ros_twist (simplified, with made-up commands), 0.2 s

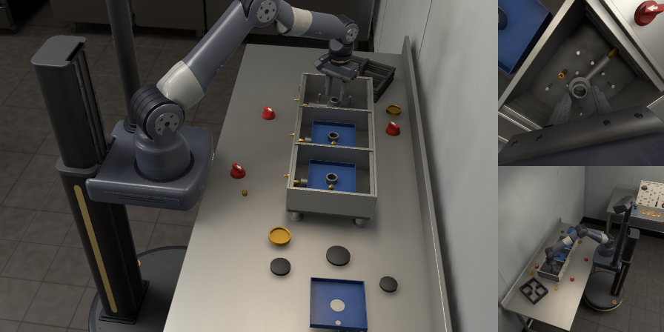R 514 388 109, 0 -1 -100, -87 50 -1, 41. Base. Camera 461 -1056 1095, -11 73 -67, 99 15 0

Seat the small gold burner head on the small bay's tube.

twist: {linear: {x: -0.076, y: 0.120, z: 0.139}, angular: {x: 0.00, y: 0.00, z: 0.21}}
gripper: {position: 0.041}
cmd_vel: {linear: {x: 0.000, y: 0.000}, angular: {z: 0.00}}
